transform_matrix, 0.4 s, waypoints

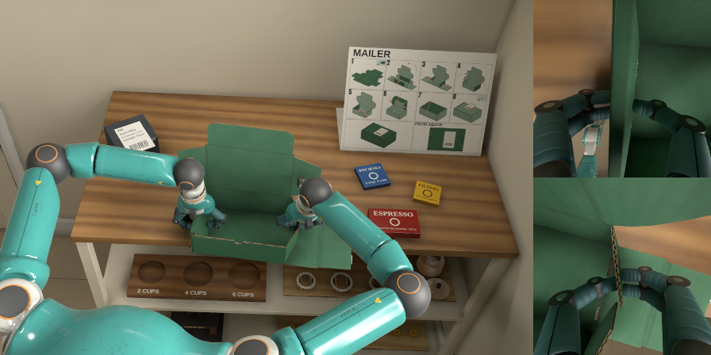R 598 -224 33, 33 17 -93, 43 -90 -1, 0, tips 0 -10 129, 12 5 130, -12 6 130. L 536 13 18, 15 -5 -99, 13 -99 7, 22, tips 0 21 129, 12 -19 129, -12 -19 129. Base. Camera -344 -314 1234, 66 12 -74, 23 -97 4
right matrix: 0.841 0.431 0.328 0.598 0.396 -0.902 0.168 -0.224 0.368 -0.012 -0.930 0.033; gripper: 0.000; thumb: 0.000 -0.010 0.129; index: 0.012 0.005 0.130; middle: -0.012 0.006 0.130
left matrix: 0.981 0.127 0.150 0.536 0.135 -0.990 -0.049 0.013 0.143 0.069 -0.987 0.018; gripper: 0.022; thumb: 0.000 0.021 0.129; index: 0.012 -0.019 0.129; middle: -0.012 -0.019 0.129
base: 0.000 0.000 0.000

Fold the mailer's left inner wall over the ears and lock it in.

right matrix: 0.839 0.432 0.330 0.599 0.399 -0.902 0.167 -0.226 0.370 -0.008 -0.929 0.030; gripper: 0.001; thumb: 0.000 0.005 0.120; index: 0.012 -0.008 0.121; middle: -0.012 -0.007 0.123
left matrix: 0.981 0.124 0.151 0.536 0.133 -0.990 -0.055 0.013 0.143 0.074 -0.987 0.025; gripper: 0.003; thumb: 0.000 0.007 0.122; index: 0.012 -0.009 0.126; middle: -0.012 -0.009 0.126
